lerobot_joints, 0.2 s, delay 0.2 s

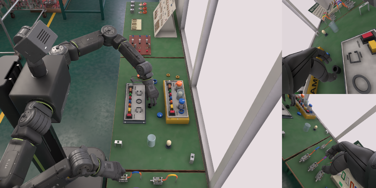R joints 120 103 -105 131 85 -69 16, 389 -366 191, 0 0 -100, 97 25 0, 28, tips 12 19 104, 20 59 106, 5 60 105, -8 34 55, -18 33 50. L joints 90 47 -107 94 101 -37 -20, 547 140 46, 0 0 -100, -50 87 0, 38, tips 13 -14 104, 20 -65 105, 5 -65 105, -8 -34 55, -18 -33 50. Torso joints 718. Base. Camera 494 -762 1090, 0 68 -74, 100 1 1
{"right_j1.pos": 119.8, "right_j2.pos": 103.1, "right_j3.pos": -104.9, "right_j4.pos": 131.2, "right_j5.pos": 84.9, "right_j6.pos": -69.2, "right_j7.pos": 15.9, "right_grip.pos": 35, "right_thumb_x.pos": 12.3, "right_thumb_y.pos": 18.7, "right_thumb_z.pos": 104.3, "right_index_x.pos": 20.3, "right_index_y.pos": 59.4, "right_index_z.pos": 105.6, "right_middle_x.pos": 5.0, "right_middle_y.pos": 59.8, "right_middle_z.pos": 104.9, "right_ring_x.pos": -8.4, "right_ring_y.pos": 34.2, "right_ring_z.pos": 55.3, "right_little_x.pos": -18.2, "right_little_y.pos": 32.6, "right_little_z.pos": 50.2, "left_j1.pos": 89.9, "left_j2.pos": 47.2, "left_j3.pos": -107.0, "left_j4.pos": 94.5, "left_j5.pos": 101.4, "left_j6.pos": -37.3, "left_j7.pos": -20.3, "left_grip.pos": 48, "left_thumb_x.pos": 12.6, "left_thumb_y.pos": -13.6, "left_thumb_z.pos": 104.4, "left_index_x.pos": 20.1, "left_index_y.pos": -64.5, "left_index_z.pos": 105.3, "left_middle_x.pos": 5.3, "left_middle_y.pos": -64.9, "left_middle_z.pos": 104.7, "left_ring_x.pos": -8.0, "left_ring_y.pos": -33.5, "left_ring_z.pos": 55.1, "left_little_x.pos": -18.2, "left_little_y.pos": -33.0, "left_little_z.pos": 50.1, "t1.pos": 718.1, "forward.pos": 0.0, "left.pos": 0.0, "turn_left.pos": 0.0}

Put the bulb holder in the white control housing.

{"right_j1.pos": 119.8, "right_j2.pos": 103.1, "right_j3.pos": -104.9, "right_j4.pos": 131.2, "right_j5.pos": 84.9, "right_j6.pos": -69.1, "right_j7.pos": 15.9, "right_grip.pos": 36, "right_thumb_x.pos": 12.2, "right_thumb_y.pos": 18.7, "right_thumb_z.pos": 104.2, "right_index_x.pos": 20.3, "right_index_y.pos": 59.5, "right_index_z.pos": 105.5, "right_middle_x.pos": 4.9, "right_middle_y.pos": 59.4, "right_middle_z.pos": 104.9, "right_ring_x.pos": -8.5, "right_ring_y.pos": 34.1, "right_ring_z.pos": 55.0, "right_little_x.pos": -17.9, "right_little_y.pos": 33.1, "right_little_z.pos": 49.9, "left_j1.pos": 86.9, "left_j2.pos": 46.5, "left_j3.pos": -107.2, "left_j4.pos": 93.0, "left_j5.pos": 100.3, "left_j6.pos": -35.0, "left_j7.pos": -21.4, "left_grip.pos": 48, "left_thumb_x.pos": 12.7, "left_thumb_y.pos": -13.7, "left_thumb_z.pos": 104.4, "left_index_x.pos": 20.1, "left_index_y.pos": -64.7, "left_index_z.pos": 105.2, "left_middle_x.pos": 5.3, "left_middle_y.pos": -65.0, "left_middle_z.pos": 104.7, "left_ring_x.pos": -8.1, "left_ring_y.pos": -34.1, "left_ring_z.pos": 54.3, "left_little_x.pos": -18.0, "left_little_y.pos": -33.0, "left_little_z.pos": 49.9, "t1.pos": 718.1, "forward.pos": 0.0, "left.pos": 0.0, "turn_left.pos": 0.0}
